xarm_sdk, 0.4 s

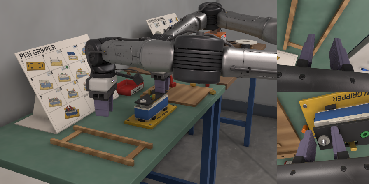R 515 -182 91, 0 0 -100, 31 95 0, 30. L 644 187 138, 0 0 -100, 5 100 0, 31. Base. Camera 379 1118 518, 16 -93 -32, -99 -17 0
right.set_servo_cartesian([514.7, -182.5, 91.4, -180.0, 0.0, 161.9])
right.set_gripper_position(275)
left.set_servo_cartesian([644.3, 187.4, 138.2, 179.9, 0.0, 177.1])
left.set_gripper_position(278)
base.move(0.0, 0.0, 0.0)

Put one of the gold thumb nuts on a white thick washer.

right.set_servo_cartesian([514.8, -182.4, 96.9, -180.0, 0.0, 162.0])
right.set_gripper_position(257)
left.set_servo_cartesian([644.3, 187.4, 138.4, 179.9, -0.1, 177.1])
base.move(0.0, 0.1, 0.0)
